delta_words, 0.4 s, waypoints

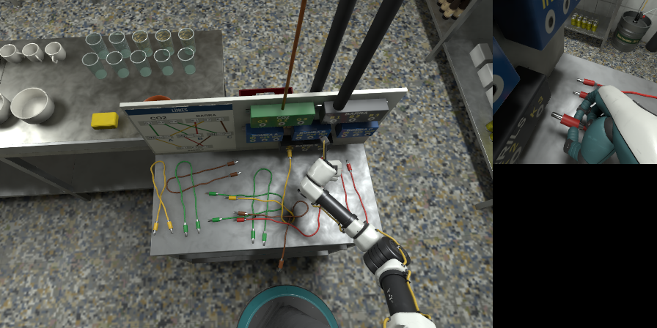R 289 1106 425, -26 88 41, 96 26 6, 3, tips 19 34 106, 18 59 107, 7 45 62, -10 43 55, -22 42 50. Base. Camera 2003, -1 93 36, 100 1 0

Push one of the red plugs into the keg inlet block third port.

R left 5 up 1 away 17 tipaway 2 close 3t500510496i501491495m500500500r500501500l500501500 B500500500
